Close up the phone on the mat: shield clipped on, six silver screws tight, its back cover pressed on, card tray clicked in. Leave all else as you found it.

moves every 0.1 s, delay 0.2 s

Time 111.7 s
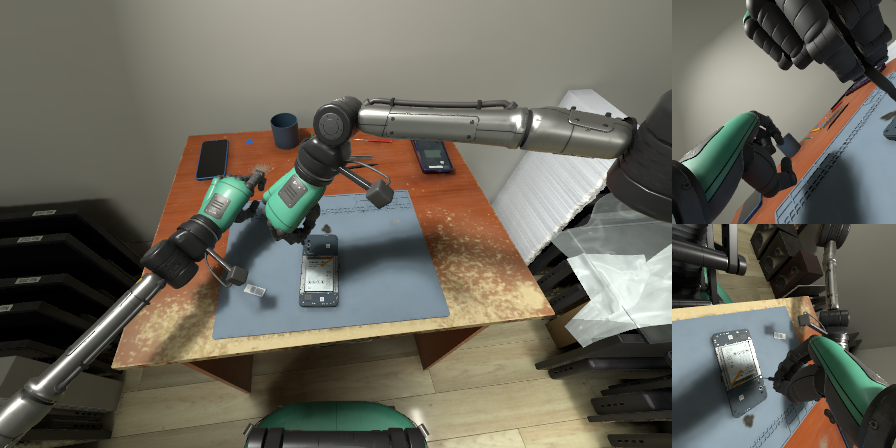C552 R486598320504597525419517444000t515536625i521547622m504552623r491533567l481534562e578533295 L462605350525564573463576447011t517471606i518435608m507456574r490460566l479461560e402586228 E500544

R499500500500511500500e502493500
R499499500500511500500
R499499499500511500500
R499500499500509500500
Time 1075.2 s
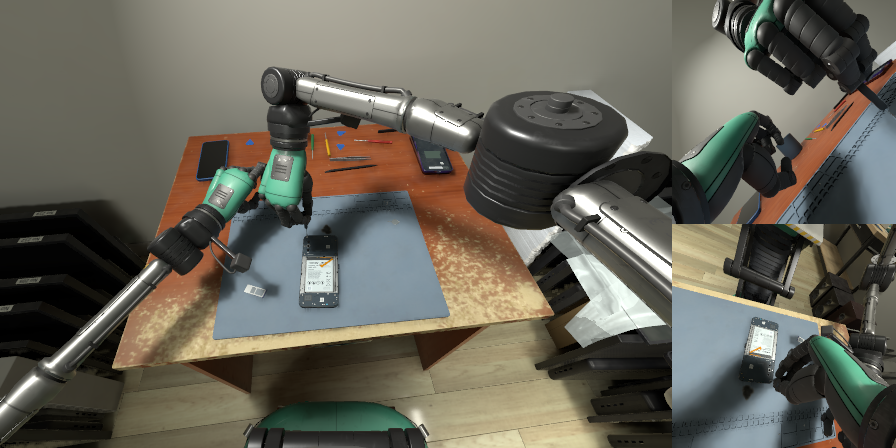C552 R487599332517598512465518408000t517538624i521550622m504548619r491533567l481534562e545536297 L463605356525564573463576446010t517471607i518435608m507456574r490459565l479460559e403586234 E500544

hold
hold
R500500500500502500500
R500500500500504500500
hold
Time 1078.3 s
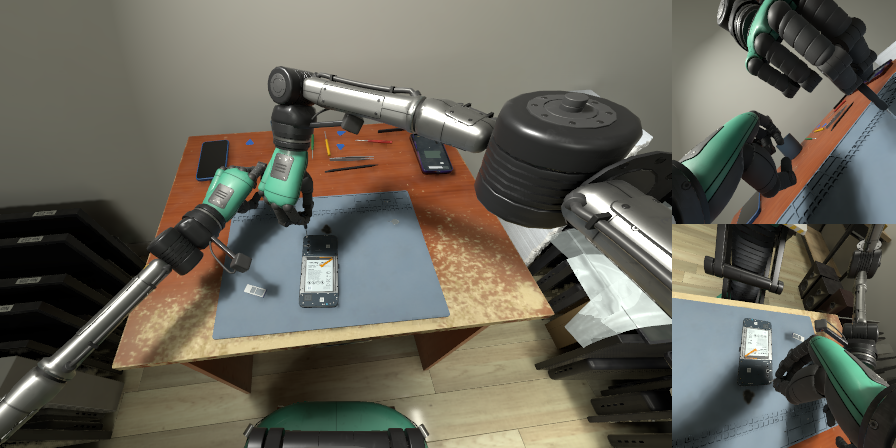C552 R487600332519598510453518414000t517538624i521550622m504548619r491533567l481534562e548536298 L463605356525564573463576446010t517471607i518435608m507456574r490459565l479460559e403586234 E500544

R500501500500514500500
R500501500500515500500
R500501500500516500500
R500501501499516500500
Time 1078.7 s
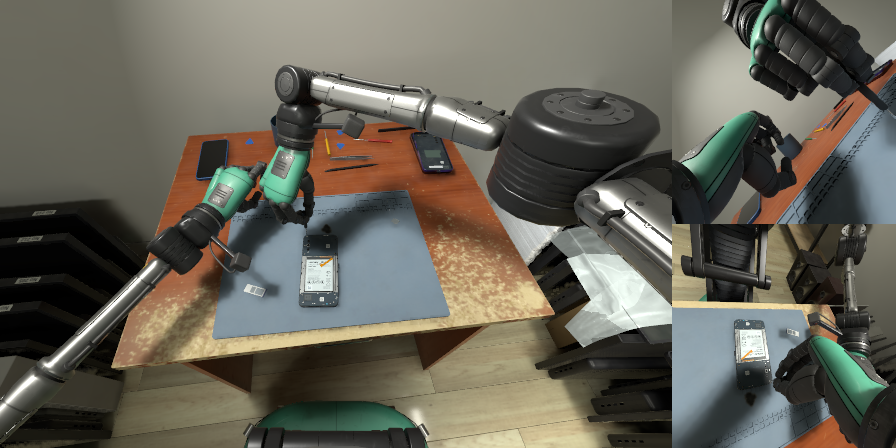C552 R487599332520598507438518423000t517538624i521550622m504548619r491533567l481534562e552536298 L463605355525564573463576446010t517471607i518435608m507456574r490459565l479460559e403586234 E500544

R500501501499516500500
R500501500500516500500e513498500
R500501500500516500500
R500501500500516500500
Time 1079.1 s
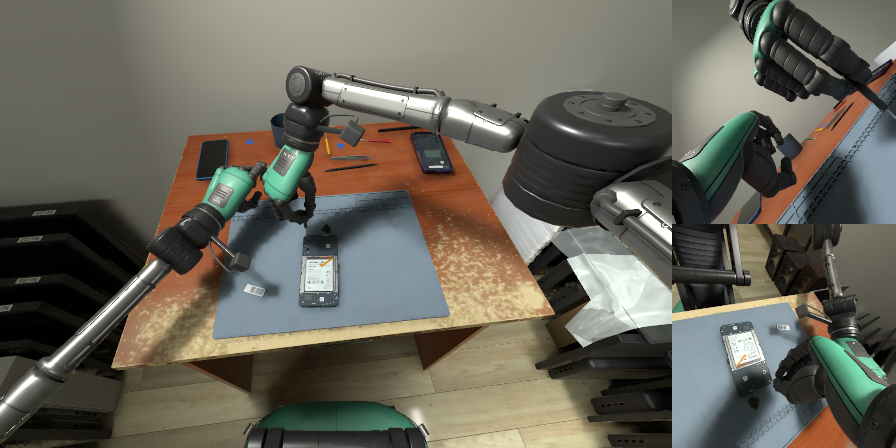C552 R487600332522598501423518439000t517538624i521550622m504548619r491533567l481534562e557536298 L463605355525564573463576446010t517471607i518435608m507456574r490459565l479460559e403586234 E500544

R500501500500516500500
R500501500500516500500
R500501501500515500500
R500501501500513500500
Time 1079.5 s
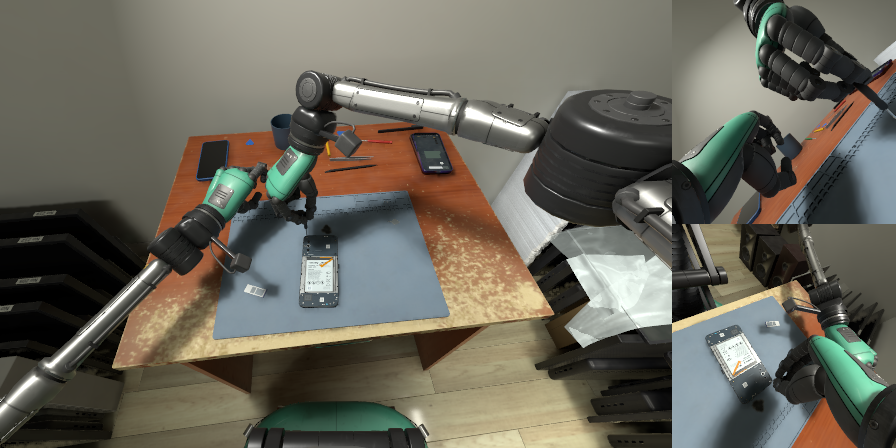C552 R487600332521598497412518457000t517538624i521550622m504548619r491533567l481534562e562536298 L463605356525564573463576446010t517471607i518435608m507456574r490459565l479460559e403586234 E500544

R501500500500510500500e509496500
R501500500500506500500
hold
R500501500
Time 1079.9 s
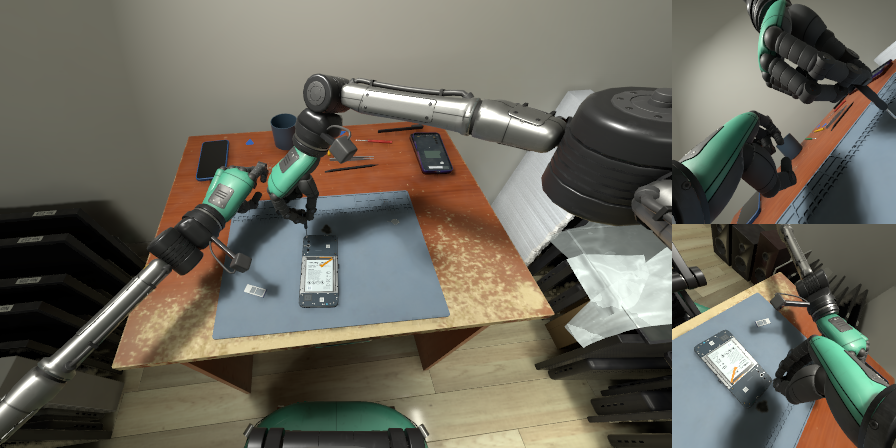C552 R487600332521598494406518470000t517538624i521550622m504548619r491533567l481534562e565535298 L463605356525564573463576446010t517471607i518435608m507456574r490459565l479460559e403586234 E500544

hold
hold
hold
R500501500500505500500
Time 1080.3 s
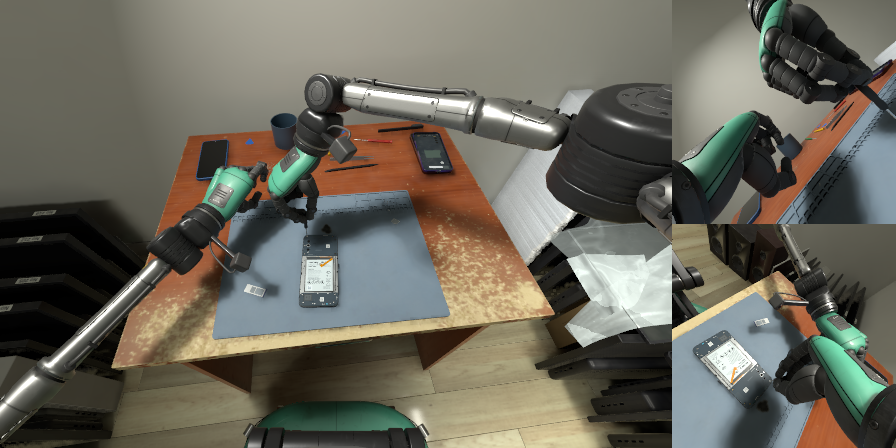C552 R487600332521598494406518470000t517538624i521550622m504548619r491533567l481534562e565535298 L463605355525564573463576446010t517471607i518435608m507456574r490459565l479460559e403586234 E500544

R500501500500510500500
R500501500500515500500
R500500500500518500500
R500501501500520500500
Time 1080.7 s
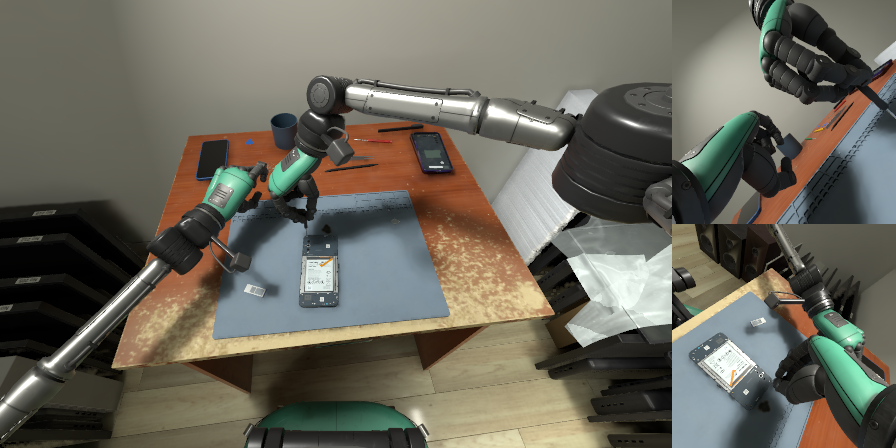C552 R487600331520598491403518481000t517538624i521550622m504548619r491533567l481534562e568535297 L463605355525564573463576446010t517471607i518435608m507456574r490459565l479460559e403586234 E500544

R500501501500520500500e512493498
R500501501500520500500
R501500500500520500500
R501501500500520500500
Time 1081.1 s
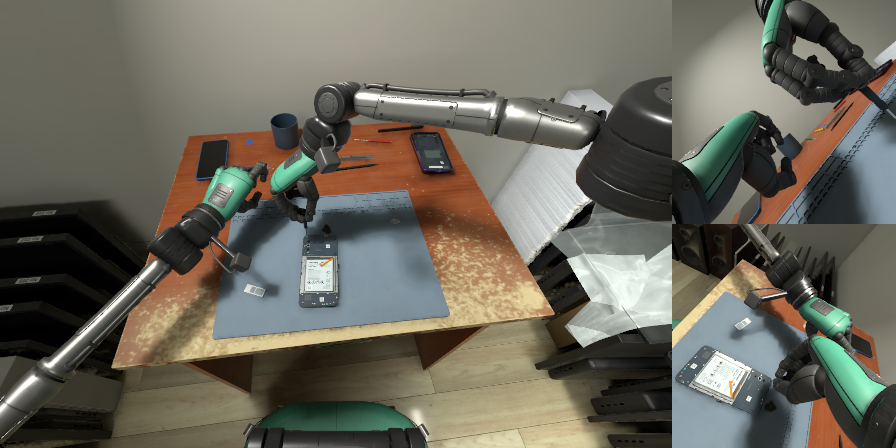C552 R486600332517598486402518508000t517538624i521550622m504548619r491533567l481534562e572532297 L463605355525564573463576446010t517471607i518435608m507456574r490459565l479460559e403586234 E500544

R500501501500520500500
R500501501500520500500e506489499
R500500500500519500500
R501500500500519500500
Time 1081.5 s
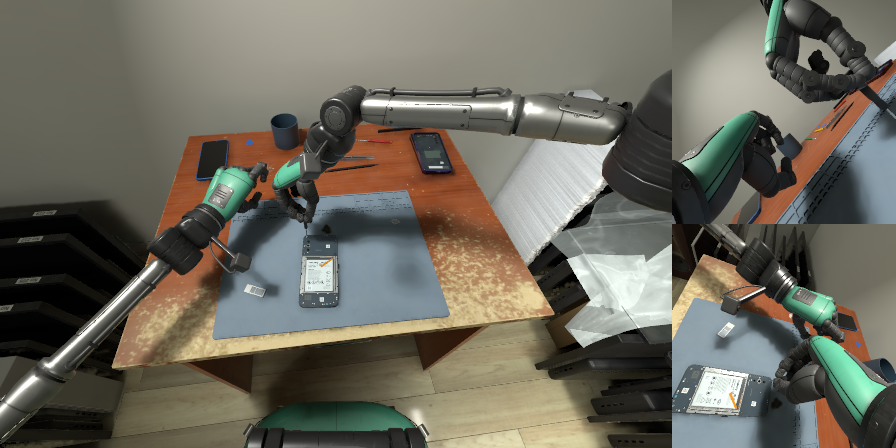C552 R486600332512598482408518535000t517538624i521550622m504548619r491533567l481534562e575529296 L463605356525564573463576446010t517471607i518435608m507456574r490459565l479460559e403586234 E500544

R500501501500520500500
R501501501500520500500e502488499
R500501500500520500500
R501500500500520500500
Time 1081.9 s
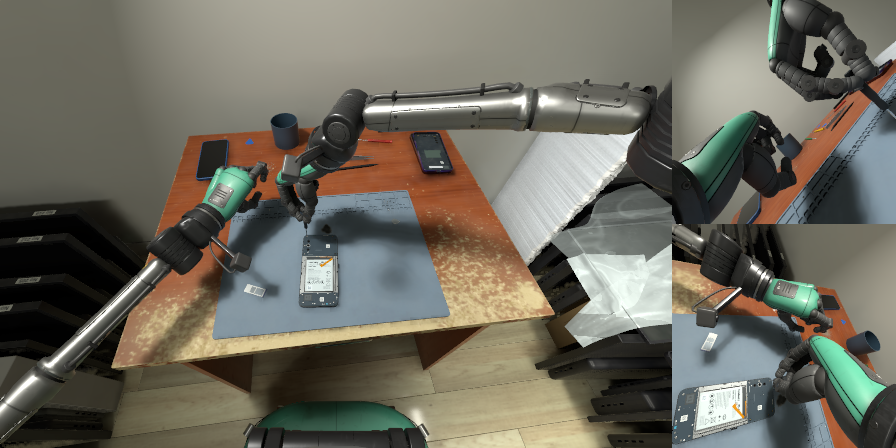C552 R486600332507598479421518559000t517538624i521550622m504548619r491533567l481534562e577525296 L463605355525564573463576446010t517471607i518435608m507456574r490459565l479460559e403586234 E500544

R500500500500519500500
R500501501500517500500
R500501500500513500500e495494501
R500500500500508499500
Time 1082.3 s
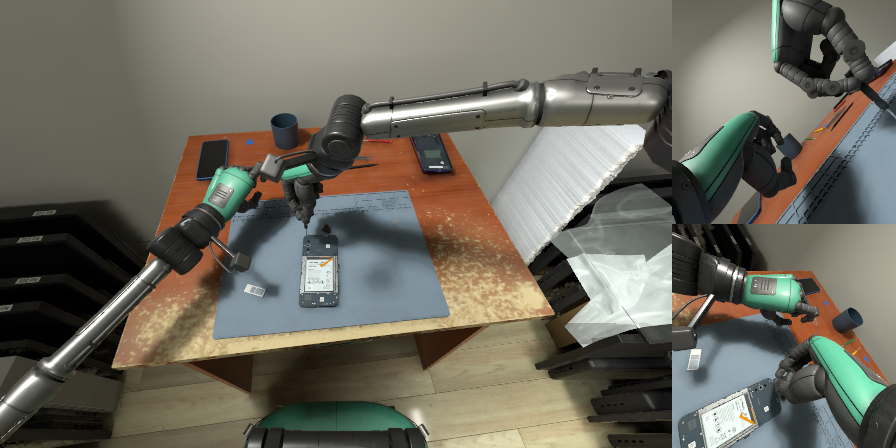C552 R486600332501598478441518579000t517538624i521550622m504547619r491533567l481534562e577522296 L463605355525564573463576446010t517471607i518435608m507456574r490459565l479460559e403586234 E500544

hold
R500501500
hold
hold
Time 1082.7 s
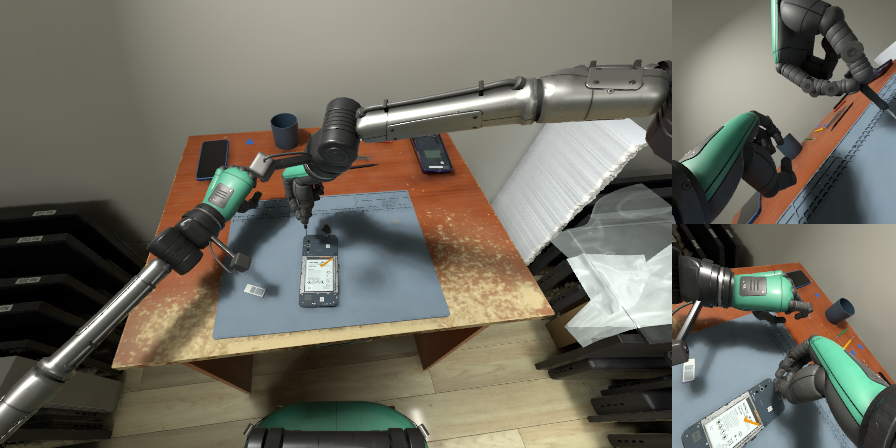C552 R486600332500598478445518581000t517538624i521550622m504548619r491533567l481534562e576520296 L463605356525564573463576446010t517471607i518435608m507456574r490459565l479460559e403586234 E500544

R501501500500504500500
R501501500499509500500
R501500500499514500500
R500500500500517500500
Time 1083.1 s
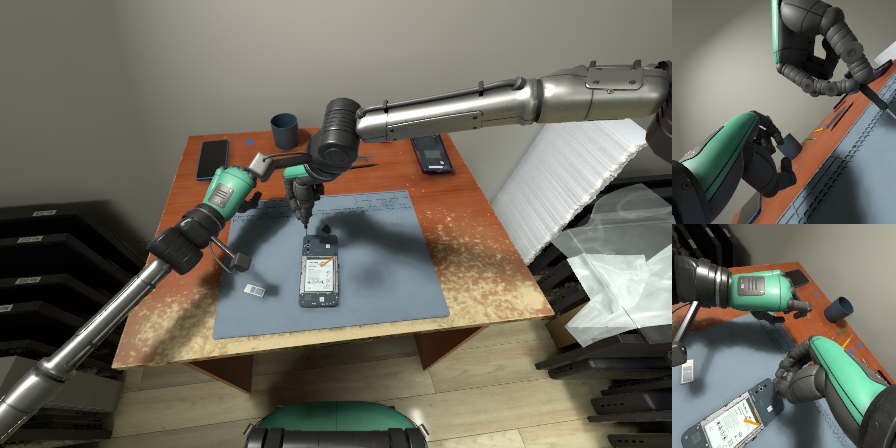C552 R486600332499598478449519584000t517538624i521550622m504548619r491533567l481534562e575520296 L463605355525564573463576446010t517471607i518435608m507456574r490459565l479460559e403586234 E500544

R500501500500519500500
R500501500500519500500
R501500500500519500500e494496501
R501500499500519500500
